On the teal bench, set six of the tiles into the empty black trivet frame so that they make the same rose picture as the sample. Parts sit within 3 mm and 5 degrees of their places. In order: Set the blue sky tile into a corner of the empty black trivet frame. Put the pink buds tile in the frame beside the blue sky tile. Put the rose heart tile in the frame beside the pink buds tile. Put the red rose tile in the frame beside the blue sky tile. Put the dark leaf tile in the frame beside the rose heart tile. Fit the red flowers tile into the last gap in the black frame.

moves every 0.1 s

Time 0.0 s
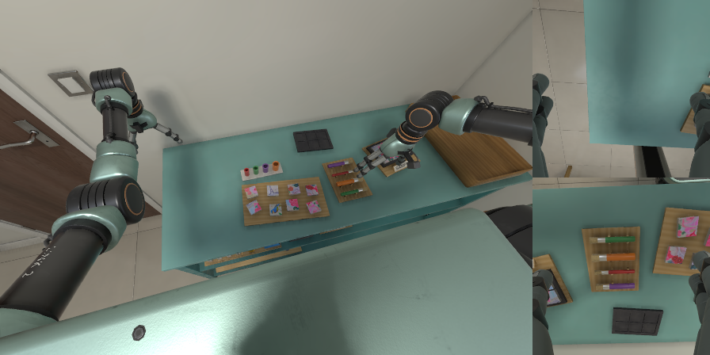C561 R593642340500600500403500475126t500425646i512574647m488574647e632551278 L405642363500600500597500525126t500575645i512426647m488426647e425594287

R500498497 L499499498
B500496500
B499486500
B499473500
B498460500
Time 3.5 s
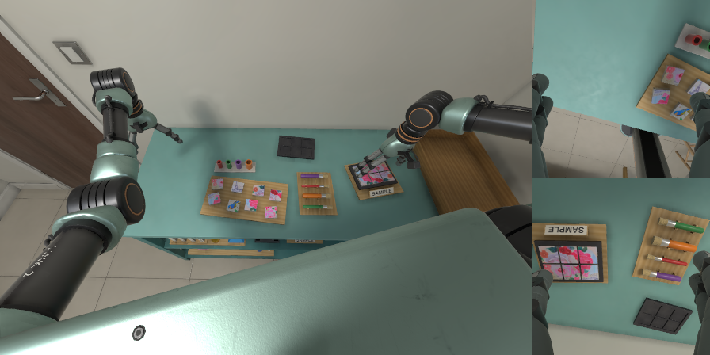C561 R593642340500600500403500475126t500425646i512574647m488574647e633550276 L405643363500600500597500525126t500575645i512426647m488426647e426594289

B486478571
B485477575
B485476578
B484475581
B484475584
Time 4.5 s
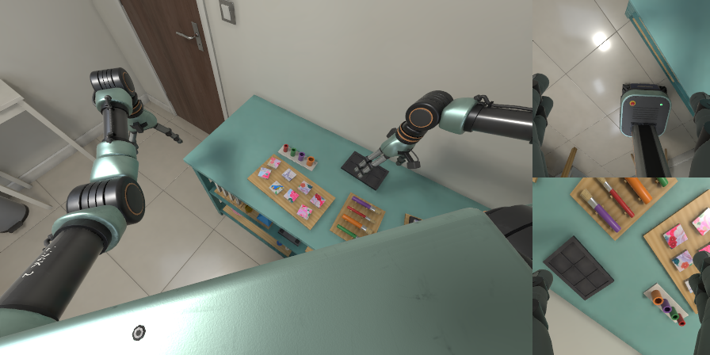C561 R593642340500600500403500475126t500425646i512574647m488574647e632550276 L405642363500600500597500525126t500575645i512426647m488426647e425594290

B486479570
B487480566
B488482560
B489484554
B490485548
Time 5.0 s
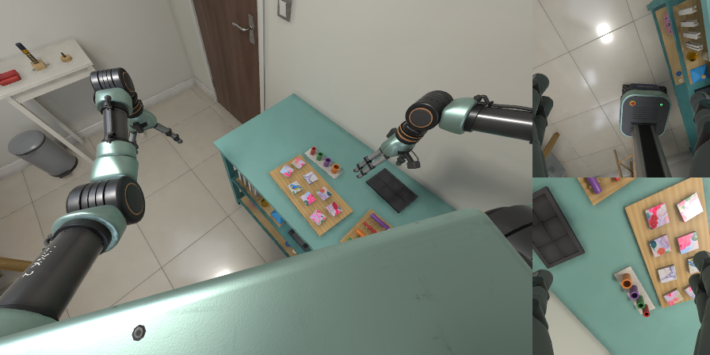C561 R593642340500600500403500475126t500425646i512574647m488574647e632550277 L405642363500600500597500525126t500575645i512426647m488426647e425594288

B492487541
B493490533
B494493526
B496495516
B498498509
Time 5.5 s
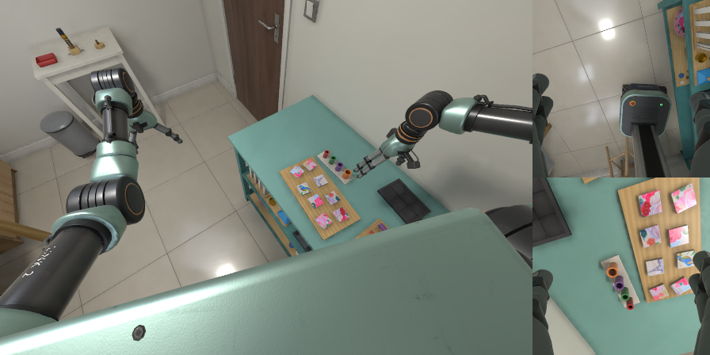C561 R593642340500600500403500475126t500425646i512574647m488574647e632550279 L405642363500600500597500525126t500575645i512426647m488426647e424594287

hold
hold
hold
hold
hold
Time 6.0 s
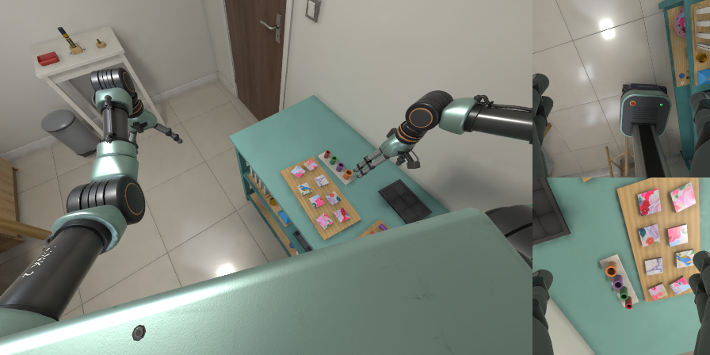C561 R593642340500600500403500475126t500425646i512574647m488574647e632550279 L405642363500600500597500525126t500575645i512426647m488426647e425594286

hold
hold
R500498497
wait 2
R500500497e500501500 L500501498
R500505497e500507500 L500507498e500506501
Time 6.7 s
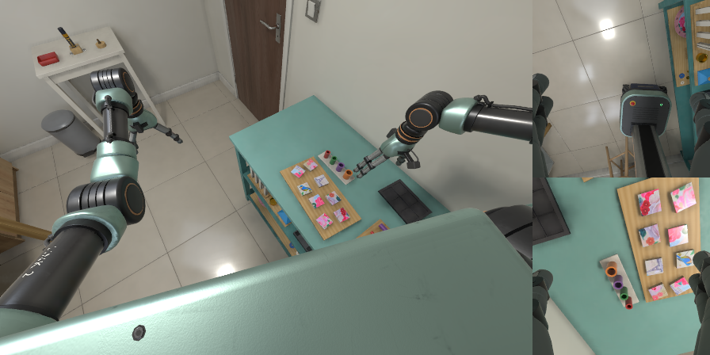C561 R593643340500600500403500475126t500425646i512574647m488574647e632550279 L405642363500600500597500525126t500575645i512426647m488426647e425594286

R500513497e500514500 L500514498e500513501
R500519498e499513503 L499520499e500518501
R500524498e495503511 L499525499e500520501
R500525498e492496516 L499526499e500521501
R499521498e496508508 L499522498e500519501
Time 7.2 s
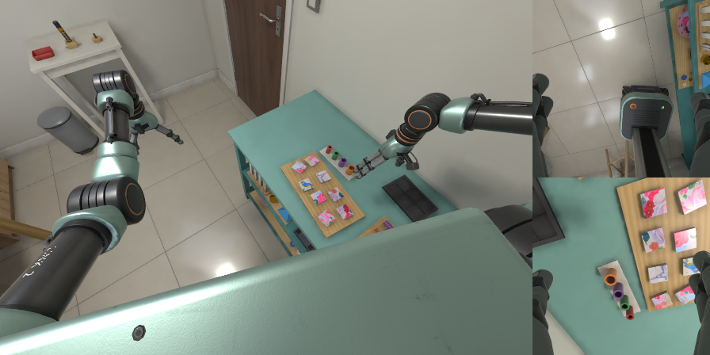C561 R593644340500600500403500475126t500425646i512574647m488574647e630544283 L405644363500600500597500525126t500575645i512426647m488426647e425594286

R499519498e498515504 L499520498e500519501
R500519497e499518502 L500520497e500519501
R501519497e499518502 L500520498e500519501
R500518498e499518501 L499519499e500518502
R500519498e500521500 L499519499e499519502
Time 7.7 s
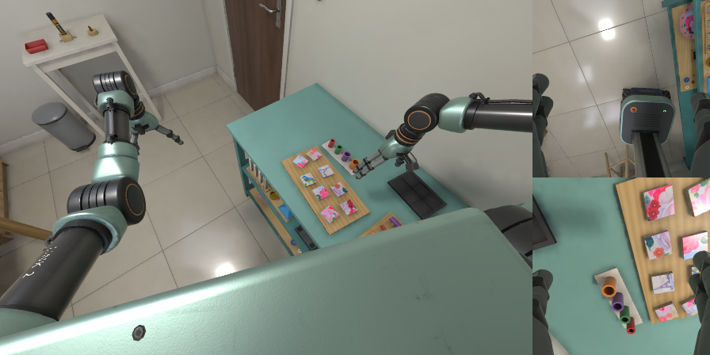C561 R593644340500600500403500475126t500425646i512574647m488574647e630543283 L405644363500600500597500525126t500575645i512426647m488426647e425594287

R500516498e506542487 L499517498e500520502
R500509497e507543484 L499510498e500515502
R500502497e503520493 L500502498e500505502
Re500501500
hold
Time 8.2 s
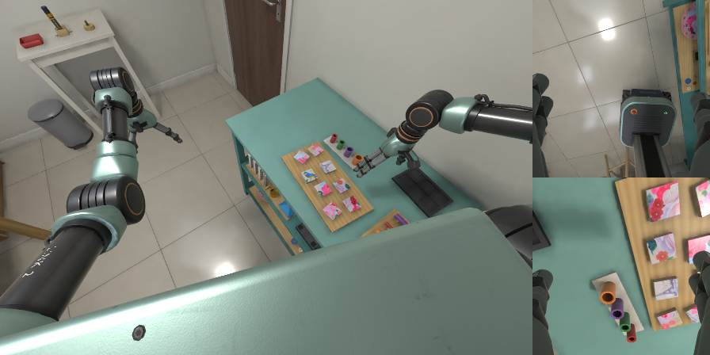C561 R593642340500600500403500475126t500425646i512574647m488574647e632550279 L405642363500600500597500525126t500575645i512426647m488426647e424594287

hold
hold
R501499499501501500500t500506500i500494500m500494500e503533486
R498500500501503500500t500512500i500488500m500488500e500570478
R490502503500505500500t500511500i500489500m500489500e487588481
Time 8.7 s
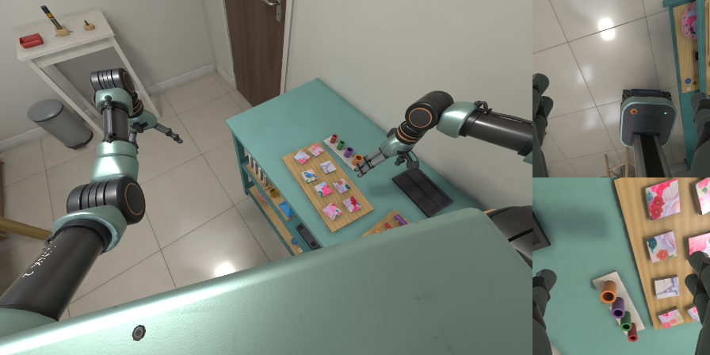C561 R593643341500600500403500477119t500431646i512567647m488567647e633563274 L405643363500600500597500525126t500575645i512426647m488426647e425594286

R484504506500507500500t500509499i500490499m500490499
R479506510500509500500t500507500i500489500m500489500
R477506512500511499500t500506500i500489500m500489500
R476507513500512499500t500506500i500488500m500488500
R476508512500512499500t500507500i500489500m500489500
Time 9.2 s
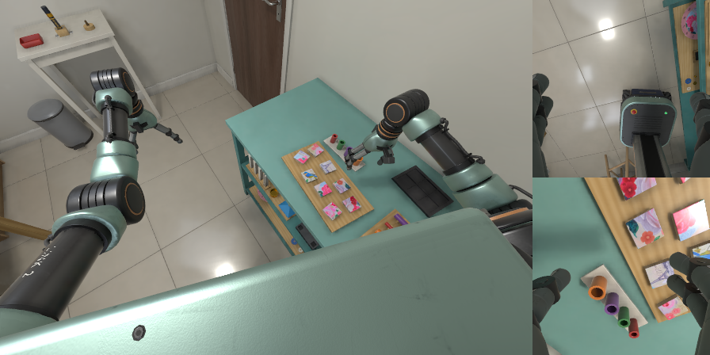C561 R582646347500600500400500495090t500443646i512550647m488550647e615600275 L405642363500600500597500525126t500575645i512426647m488426647e425594287

R477508512500511500500t500507500i500489500m500489500
R477507512501511500500t500508500i500495500m500495500
R477507512501511500500t500509500i500495500m500495500
R477508513500512500500t500509500i500496500m500496500
R476508514500512500500t500499500i500499500m500499500
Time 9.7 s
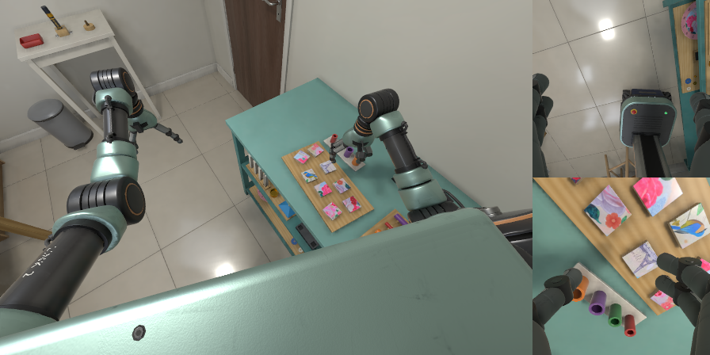C561 R570651354499600500401500516067t500455646i512540647m488540647e594614282 L405642363500600500597500525126t500575645i512426647m488426647e425594287

R477508513501511499500t500504499i500493499m500493499
R478508512501511499500t500503500i500499500m500499500
R478508513500512500500
R477509513500512500500t500504500i500499500m500499500
R477509513501511500500t500502500i500501500m500501500
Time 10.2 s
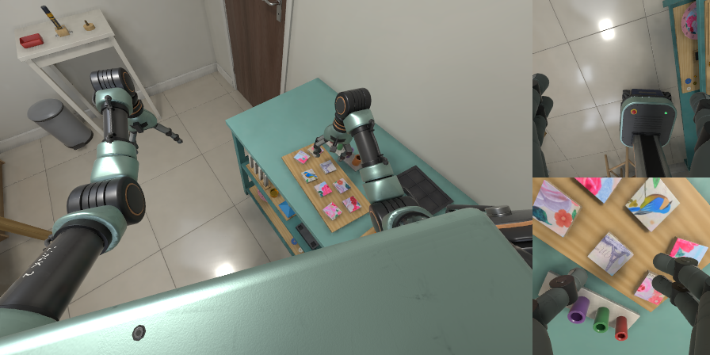C561 R557656362500600499407500538061t500459646i512537647m488537647e575619288 L405642363500600500597500525126t500575645i512426647m488426647e425594286

R478509512501511500500
R478509512500512500500
R478510512500512500500
R478511513501512500500
R479511512501511500500
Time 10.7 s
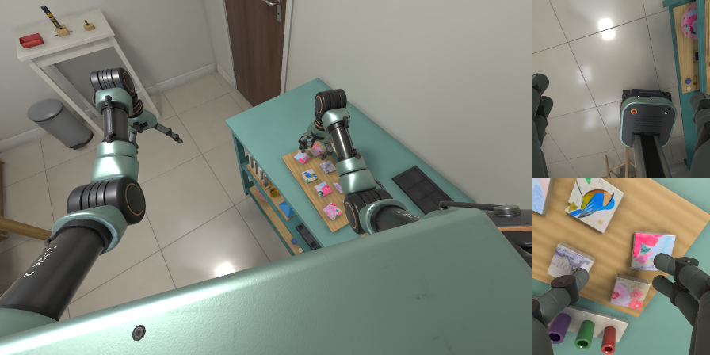C561 R545662369500600500418500557060t500460646i512538647m488538647e561618293 L405642363500600500597500525126t500575645i512426647m488426647e425594286

R482511510501510500500
R486510508501508500500
R491507505500506500500
R495504502
hold
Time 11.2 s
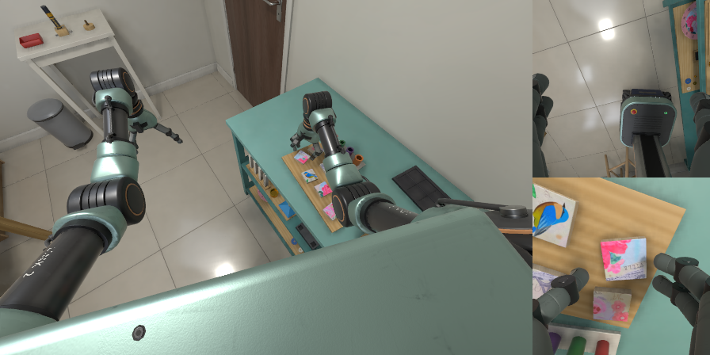C561 R539667374500600500426501567060t500460646i512538647m488538647e555616296 L405642363500600500597500525126t500575645i512426647m488426647e425594286

hold
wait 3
R501498498
hold
hold
hold
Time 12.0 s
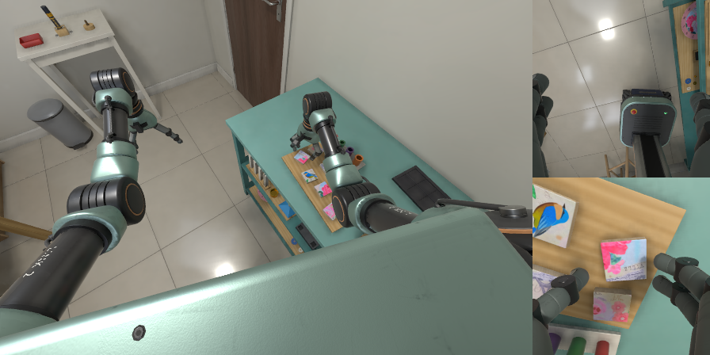C561 R539667373500600500426500567060t500460646i512538647m488538647e555617296 L405642363500600500597500525126t500575645i512426647m488426647e425594286

R499507500501499500500
R498515501501498501500
R498514501
R499509500500499500500t500504500i500496500m500496500
R500507499t500505500i500495500m500495500
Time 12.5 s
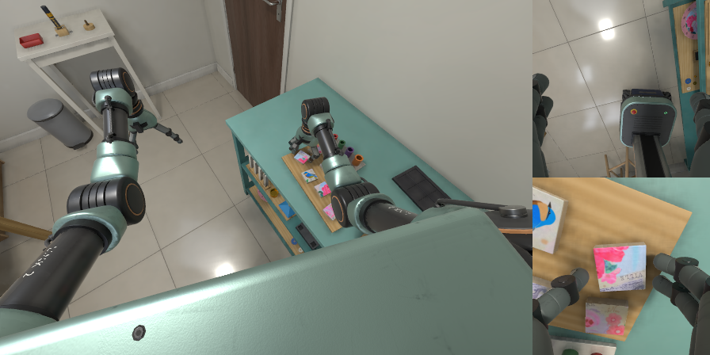C561 R538673374500600500424500565059t500461646i512537647m488537647e554617296 L405642363500600500597500525126t500575645i512426647m488426647e425594286

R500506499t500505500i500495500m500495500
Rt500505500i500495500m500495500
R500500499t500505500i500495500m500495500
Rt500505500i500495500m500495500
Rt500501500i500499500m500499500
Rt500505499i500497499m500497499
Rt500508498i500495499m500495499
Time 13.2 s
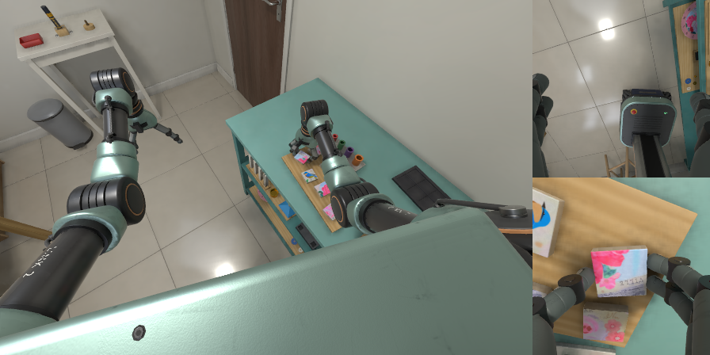C561 R538675374500600500424500565047t500467646i512531647m488531647e554617296 L405642363500600500597500525126t500575645i512426647m488426647e425594286

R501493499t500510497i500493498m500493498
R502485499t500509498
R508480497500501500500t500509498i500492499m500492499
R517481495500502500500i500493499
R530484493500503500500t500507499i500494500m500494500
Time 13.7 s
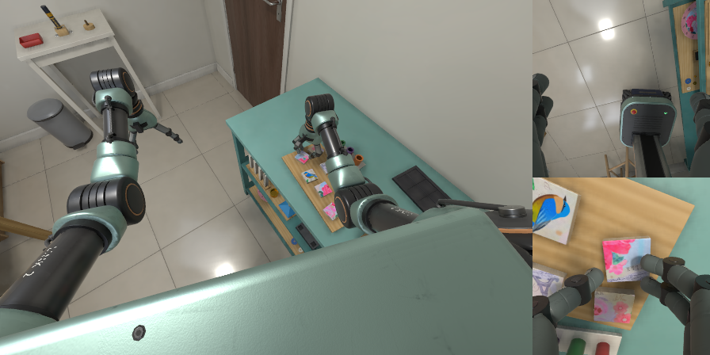C561 R542668373500600500425500566032t500476644i512525646m488525646e558617295 L405642363500600500597500525126t500575645i512426647m488426647e425594286

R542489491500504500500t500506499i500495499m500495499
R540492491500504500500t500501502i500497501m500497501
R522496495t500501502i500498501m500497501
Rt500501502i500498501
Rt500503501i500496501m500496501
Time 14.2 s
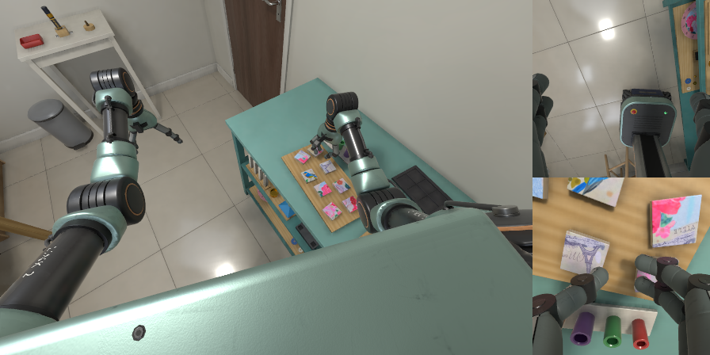C561 R556665371500600500429499570023t500480645i512520646m488520646e569617293 L405642363500600500597500525126t500575645i512426647m488426647e425594286

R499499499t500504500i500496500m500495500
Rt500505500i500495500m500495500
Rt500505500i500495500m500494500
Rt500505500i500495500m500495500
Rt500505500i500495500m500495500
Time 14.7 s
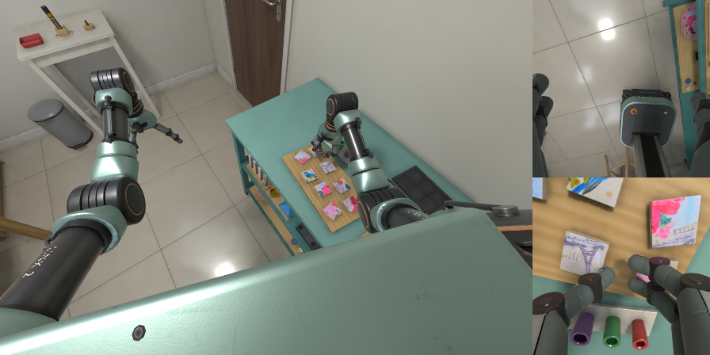C561 R556665371500600500428500570010t500486646i512514647m488513647e570617292 L405642363500600500597500525126t500575645i512426647m488426647e425594286

Rt500505500i500495500m500494500
Rt500505500i500495500m500495500
Rt500501500i500501500m500501500
R499499499t500488500i500510500m500512500
R497499499t500479500i500519500m500521500
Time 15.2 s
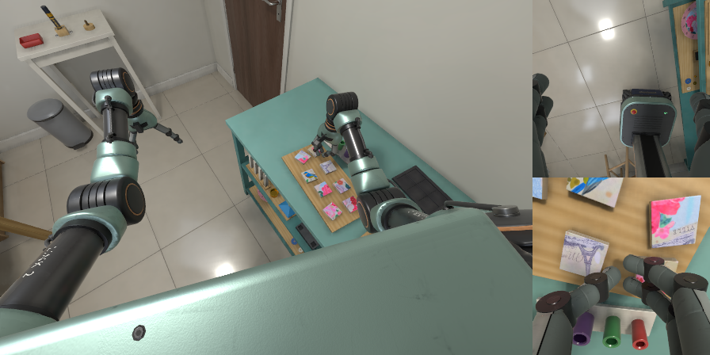C561 R556665371500600500428500570005t500489646i512512647m488511647e570617292 L405642363500600500597500525126t500575645i512426647m488426647e425594286

R495500500t500474500i500524500m500526500
R493500501t500480500i500520500m500521500
R492500501500499500500i500513500
R491500501
R490500500500499500500t500498500
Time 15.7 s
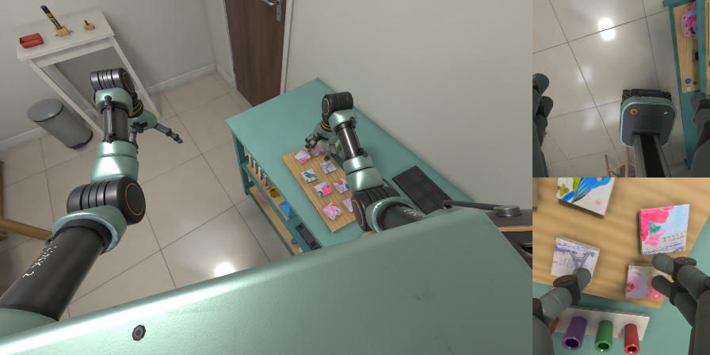C561 R552665372500600500428500569058t500462646i512537647m488537647e566617293 L405642363500600500597500525126t500575645i512426647m488426647e425594286

R490500500
R490500501500499500500
R490500502
R490500501500499500500
R491501500
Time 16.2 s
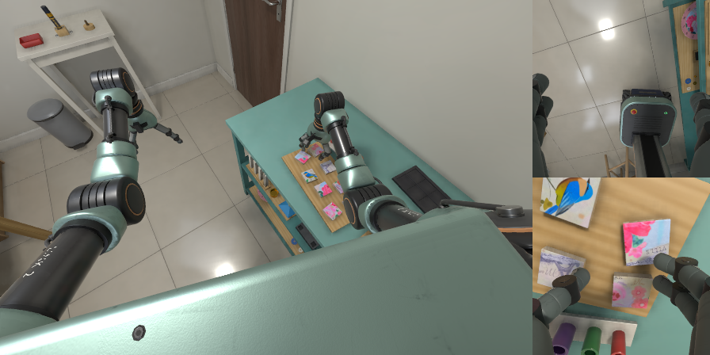C561 R547666373500600500427500568059t500461646i512538647m488538647e562617295 L405642363500600500597500525126t500575645i512426647m488426647e425594286

R491501501500499500500
R490500501
R490499501500499500500
R491500501
R491502501500499500500
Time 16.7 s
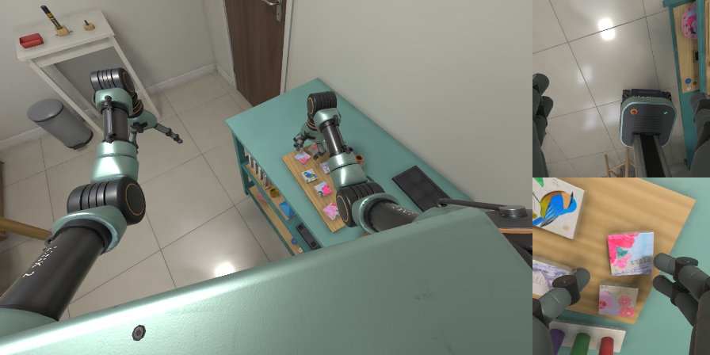C561 R542667374500600500426500567059t500461646i512538647m488538647e557616296 L405642363500600500597500525126t500575645i512426647m488426647e425594286

R492503500
R494505500
R496507500
R497505500
R499502499
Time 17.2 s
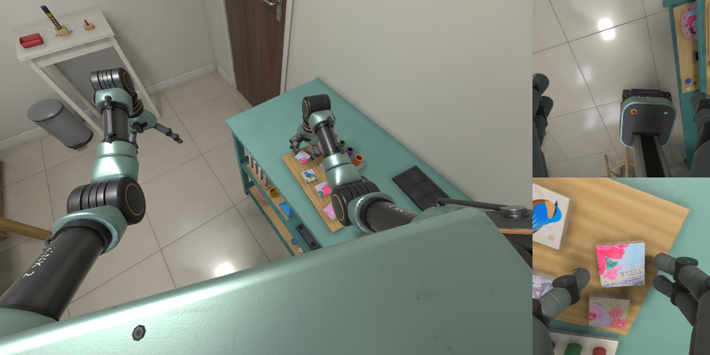C561 R538670374500600499425500566059t500461646i512538647m488538647e555616296 L405642363500600500597500525126t500575645i512426647m488426647e425594286

hold
hold
R501505499501499500500
R502510499501498500500t500504500i500496500m500496500
R501510498t500505500i500495500m500495500
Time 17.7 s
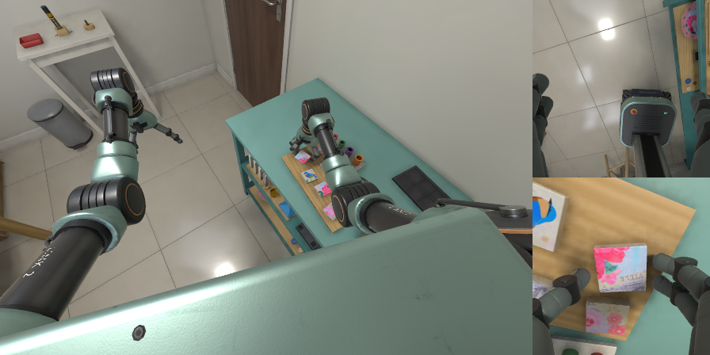C561 R539673374500600500424500565056t500463646i512536647m488537647e555616296 L405642363500600500597500525126t500575645i512426647m488426647e425594286

R501507499t500505500i500495500m500495500
R500504499t500505500i500495500m500495500
Rt500505500i500494500m500494500
Rt500506500
Rt500502499i500498499m500499499
Rt500506498i500496499m500497499
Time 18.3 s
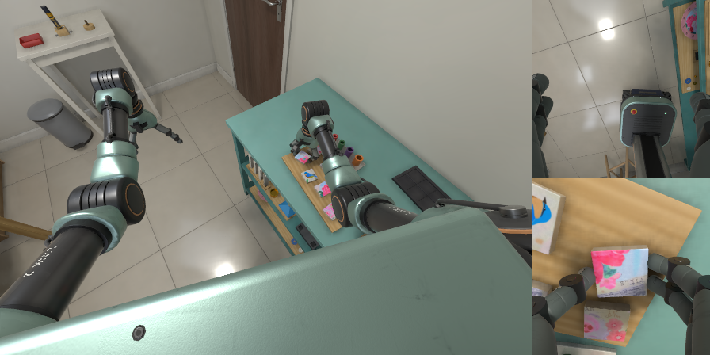C561 R539675374500600500424500565047t500468646i512531647m488532647e555617296 L405642363500600500597500525126t500575645i512426647m488426647e425594286

Rt500509497i500494498m500494498
R500493499t500510498i500493499m500493499
R501485498
R508480497500501500500i500492499m500493499
R517480495500502500500
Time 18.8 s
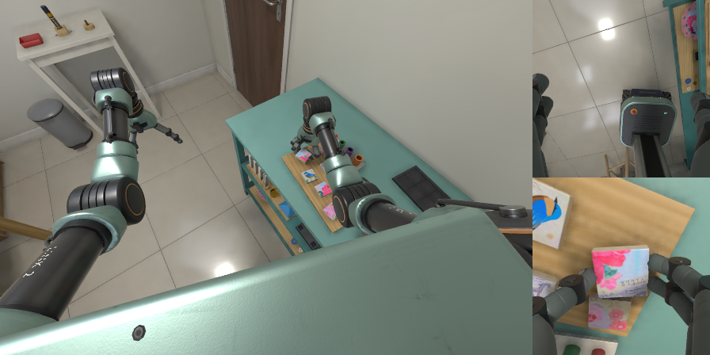C561 R540670374500600500424500565046t500469645i512531647m488532647e556617295 L405642363500600500597500525126t500575645i512426647m488426647e425594286

R530484493500503500500
R543488492500504500500
R550490490500505500500
R555490489500505500500
R557493488500505500500
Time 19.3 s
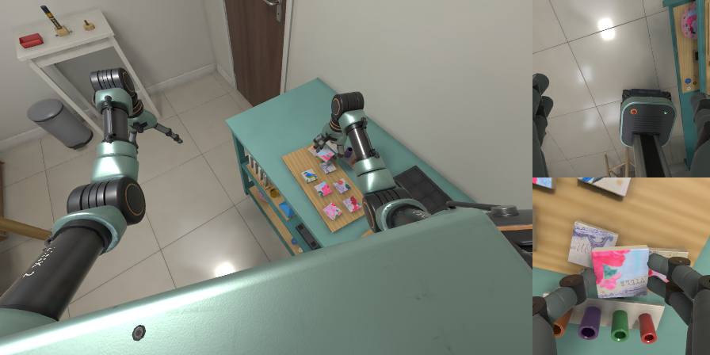C561 R563664370500600501430500571045t500469645i512531647m488531647e576617291 L405642363500600500597500525126t500575645i512426647m488426647e425594286

R556497488500505500500
R556499488500505500500
R556499489500506500500
R556498489500506500500
R557498488500505500500
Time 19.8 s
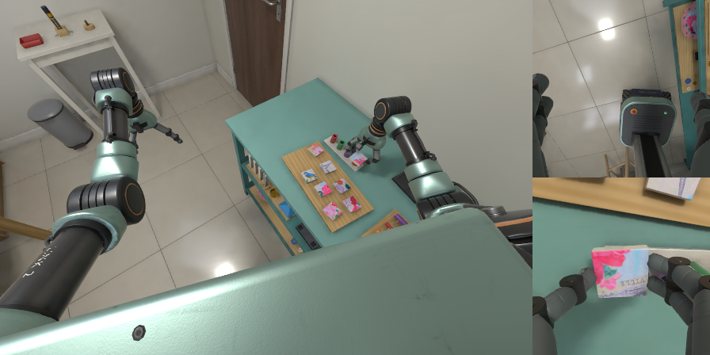C561 R593663364500600501437499578045t500469645i512531647m488531647e601608284 L405642363500600500597500525126t500575645i512426647m488426647e425594286

R556499488500505500500
R555499488500505500500
R554502488500505499500
R554506489500506499500
R555508489500506500500
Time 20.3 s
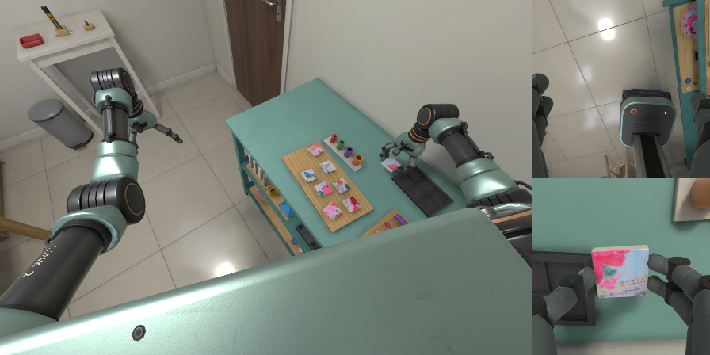C561 R624665358500600500446500584045t500469645i512531647m488531647e617595280 L405642363500600500597500525126t500575645i512426647m488426647e425594287

R554508489500505500500
R551508489500504499500
R545508490501504499500
R533508492501503499500
R521507494500502499500
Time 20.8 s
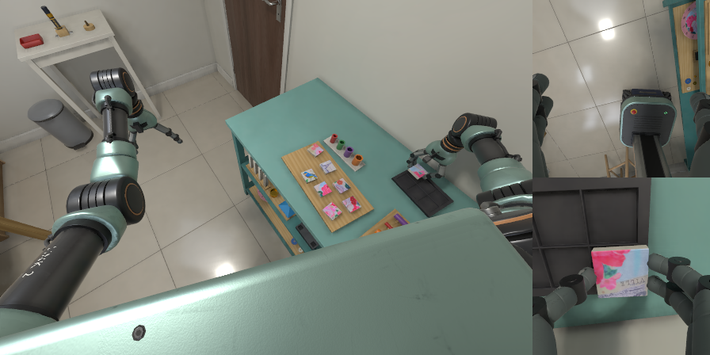C561 R650671354500600501453499588045t500469645i512531647m488531647e618591283 L405642363500600500597500525126t500575645i512426647m488426647e424594287

R510504497
R502500498
hold
hold
hold
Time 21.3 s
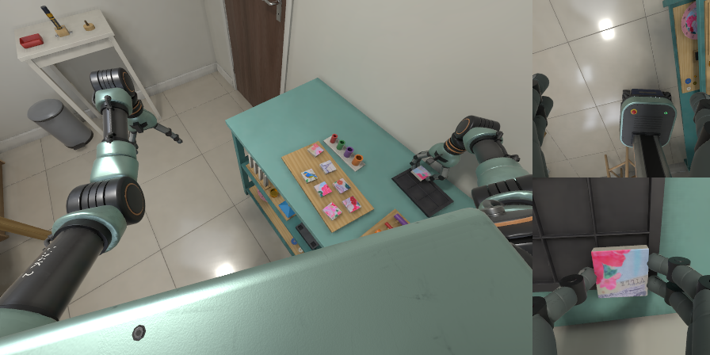C561 R653672353500600500453500588045t500469645i512531647m488531647e617591285 L405642363500600500597500525126t500575645i512426647m488426647e425594287

hold
R498498499
R497498498
hold
hold
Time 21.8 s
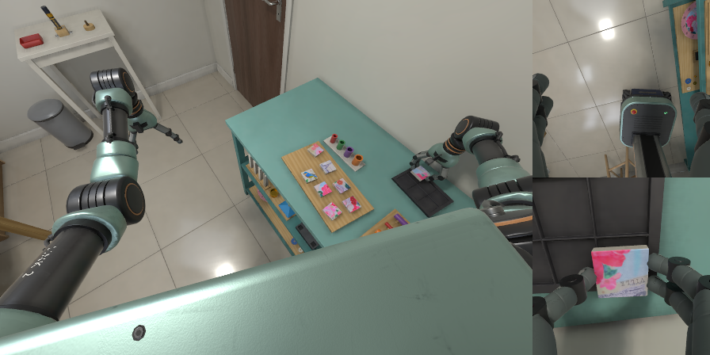C561 R652672353500600500453500588045t500469645i512531647m488531647e617591284 L405642363500600500597500525126t500575645i512426647m488426647e425594286

hold
R497499499500500501500
R496499499
R496500498
R497500498
R497501498
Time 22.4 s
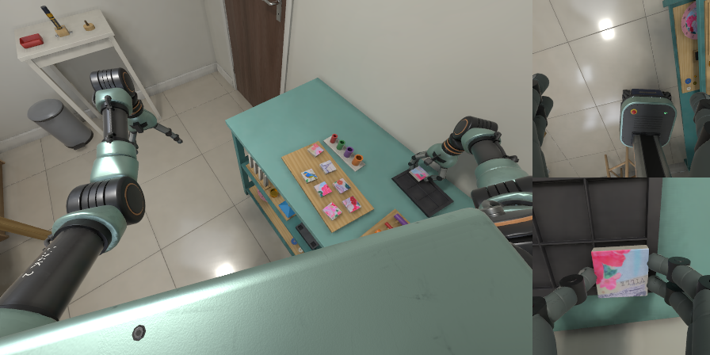C561 R651673353500600500453500588045t500469645i512531647m488531647e617592284 L405642363500600500597500525126t500575645i512426647m488426647e425594286

R498502498
R499504498
R499504499t500507499i500494499m500495499
R499503499500501500500t500502500i500498500m500498500
Rt500499500i500501500m500501500
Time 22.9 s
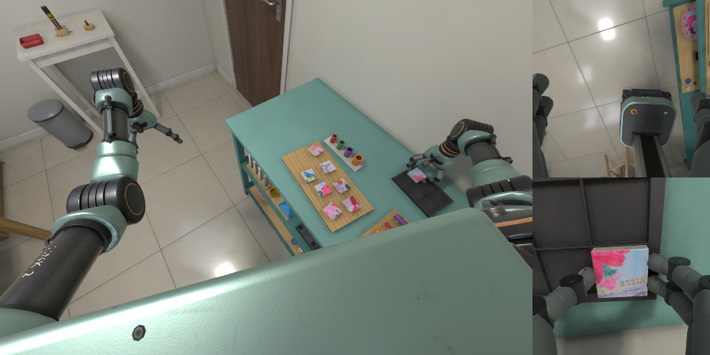C561 R651675353499600500454500589046t500468646i512531647m488531647e615593286 L405642363500600500597500525126t500575645i512426647m488426647e425594286

Rt500498500i500503500m500502500
Rt500497500i500504500m500504500
R500494498t500496500i500505500m500505500
R499488498t500495500i500506500m500505500
R492482496i500504500
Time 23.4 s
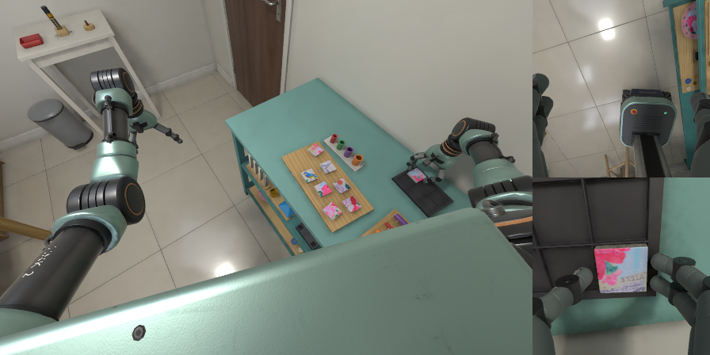C561 R651673353500600500454500589056t500463646i512536647m488536647e616592284 L405642363500600500597500525126t500575645i512426647m488426647e425594286

R482480492500499500500
R469484487500498500500
R456488483500497500500
R447494479500497500500
R443497477500498501500
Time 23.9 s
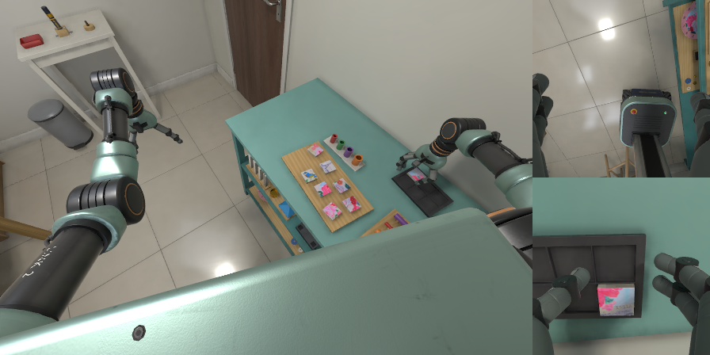C561 R633667347501600500451500587060t500461646i512538647m488538647e627583271 L405642363500600500597500525126t500575645i512426647m488426647e424594287

R441498476500497501500
R442498476500497501500
R442498475500497501500
R442498474500497501500
R442498473500497501500
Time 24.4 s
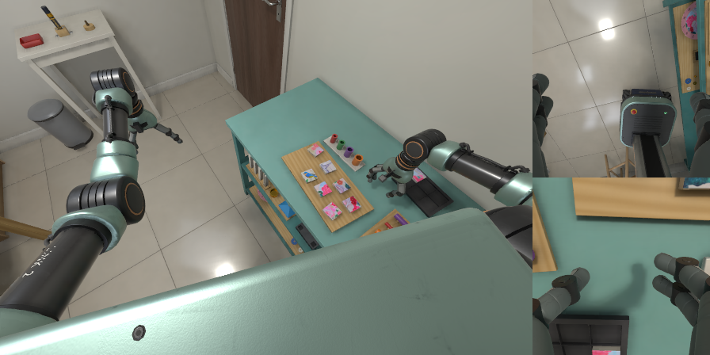C561 R601667333500600500446500584060t500461646i512538647m488538647e630579265 L405642363500600500597500525126t500575645i512426647m488426647e425594287

R442498474500497501500
R444498474500497500500
R445499475500497500500
R448501475500497500500
R455503478500498500500
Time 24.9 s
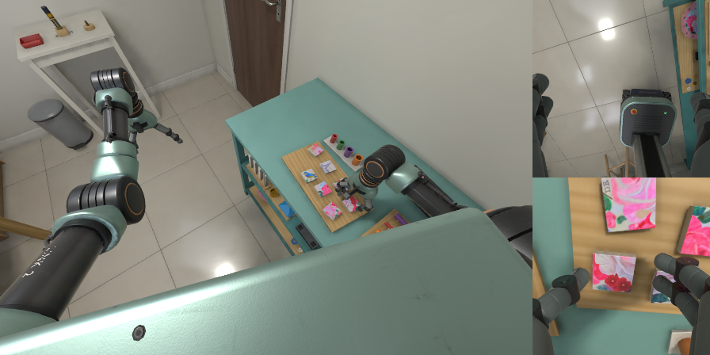C561 R574667321500600500442500581060t500461646i512538647m488538647e614606252 L405642363500600500597500525126t500575645i512426647m488426647e425594287

R464506483
R477507489500499500500
R488505494
hold
R501500499
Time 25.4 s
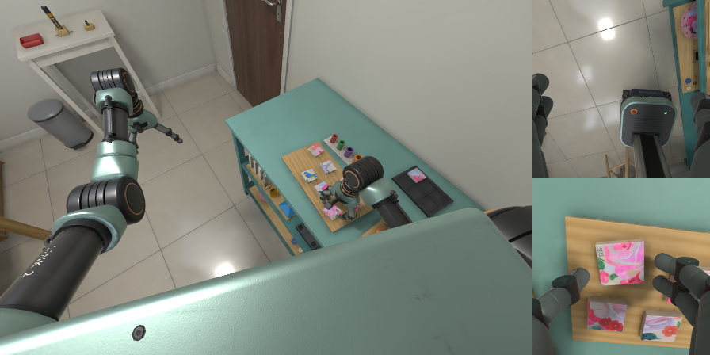C561 R560670315500600500440500580060t500461646i512538647m488538647e597619244 L405642363500600500597500525126t500575645i512426647m488426647e425594287

hold
hold
hold
R500500499
R501500500
hold
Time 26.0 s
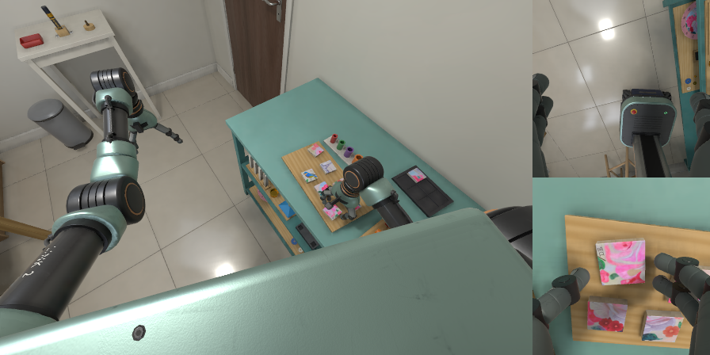C561 R561670315500600500440500580060t500461646i512538647m488538647e597619244 L405642363500600500597500525126t500575645i512426647m488426647e425594287

hold
hold
R499506498500499500500
R498513498500498500500t500504500i500496500m500496500
R498512498t500505500i500495500m500495500
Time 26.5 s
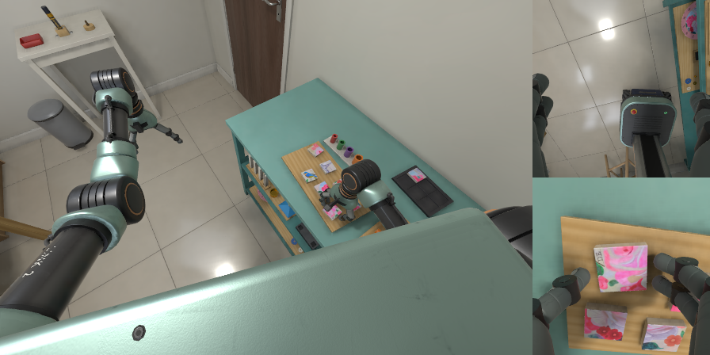C561 R560674315500600500439500579057t500463646i512537647m488536647e595620243 L405642363500600500597500525126t500575645i512426647m488426647e425594287

R499507499500499500500t500505500i500495500m500495500
R500504499t500505500i500495500m500495500
Rt500505500i500494500m500495500
Rt500506500i500494500m500495500
Rt500502500i500499500m500499500
Rt500505499i500497499m500497499
R500498499t500508497i500494498m500494498
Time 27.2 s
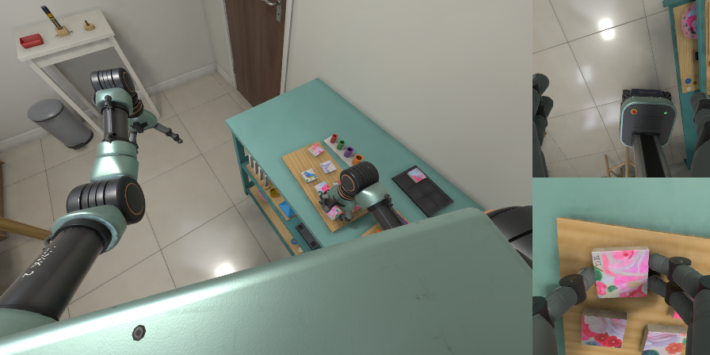C561 R560675315500600500438500579047t500468646i512532647m488532647e593621243 L405642363500600500597500525126t500575645i512426647m488426647e425594287

R500493499t500510497i500492498m500492498
R501486500
R506481504500497500500t500510498
R514480508500493500500
R526485515500488500500
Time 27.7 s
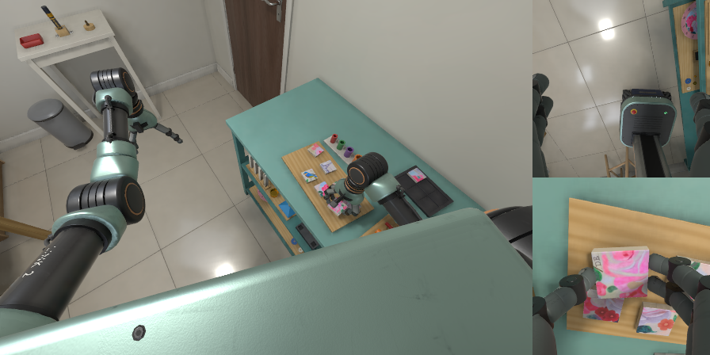C561 R564668318500600500433500574045t500469645i512531647m488531646e601617247 L405642363500600500597500525126t500575645i512426647m488426647e425594287

R537491522500484500500
R545495526500481500500
R549498528500478500500
R550499527500477500500
R549498524501478501500
